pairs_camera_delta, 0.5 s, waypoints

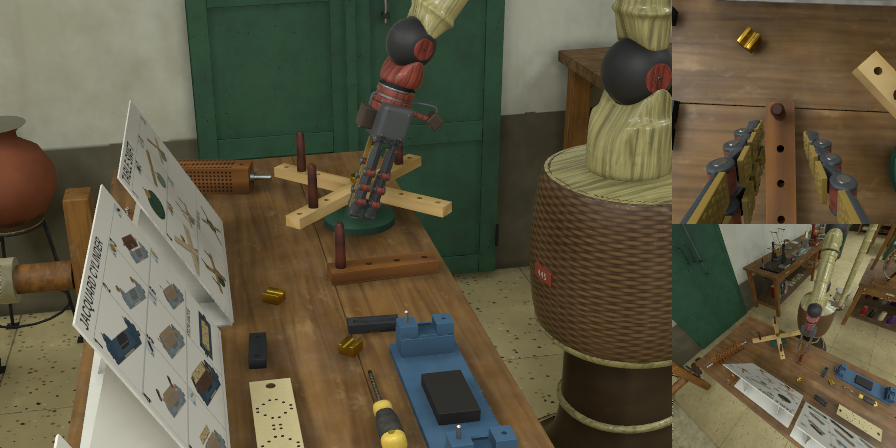R 41 -39 1654, -29 91 30, -24 -37 90, 38. Base. Camera 1536, -3 -92 -39

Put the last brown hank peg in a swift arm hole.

position x=-4 y=+17 z=-3 rotation rx=-0.2 ry=+0.1 rz=+0.2 | base forward=+0 left=+0 turn_left=+0.0
